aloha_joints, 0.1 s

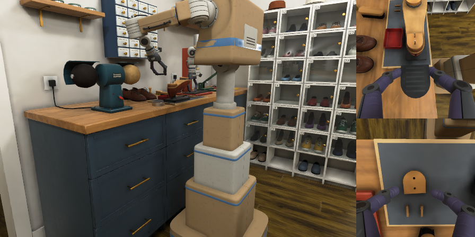R joints 90 32 -124 63 -60 16 37, 454 -374 960, -4 1 -100, 3 100 1, 57, tips 0 -39 141, 0 35 137. L joints 78 23 -71 85 -72 4 150, 430 41 1108, 0 -57 -82, -100 -1 0, 47, tips 0 31 146, 0 -32 146. Torso joints 663. Base. Camera -510 1153 1135, 57 -79 -22, -81 -59 0
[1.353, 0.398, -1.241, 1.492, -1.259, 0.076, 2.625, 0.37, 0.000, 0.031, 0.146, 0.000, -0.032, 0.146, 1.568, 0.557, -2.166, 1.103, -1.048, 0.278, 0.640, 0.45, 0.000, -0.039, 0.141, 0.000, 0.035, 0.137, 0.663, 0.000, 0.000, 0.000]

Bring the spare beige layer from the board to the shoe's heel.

[1.354, 0.397, -1.241, 1.490, -1.260, 0.077, 2.625, 0.26, 0.000, 0.000, 0.133, 0.000, 0.013, 0.126, 1.541, 0.585, -2.158, 1.142, -0.995, 0.213, 0.573, 0.46, 0.000, -0.039, 0.139, 0.000, 0.037, 0.138, 0.662, 0.000, 0.000, 0.000]
